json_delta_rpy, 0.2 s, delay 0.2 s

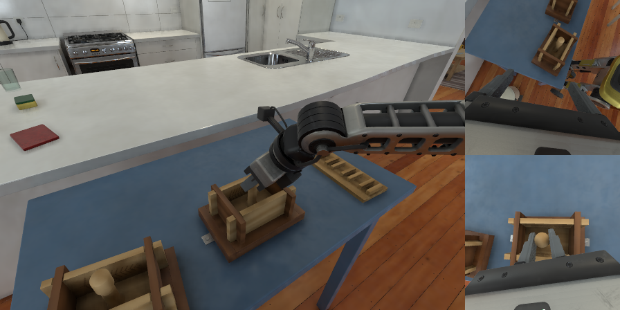R 460 -184 114, 49 26 -83, 46 -89 0, 25. L 315 293 242, 23 -53 -82, -92 -40 0, 110. Base. Camera 124 -28 441, 78 -26 -57, -32 -95 0

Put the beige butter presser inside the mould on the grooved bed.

{"right": {"position": {"x": 0.2, "y": 0.1, "z": -2.4}, "grip": 0.00}}
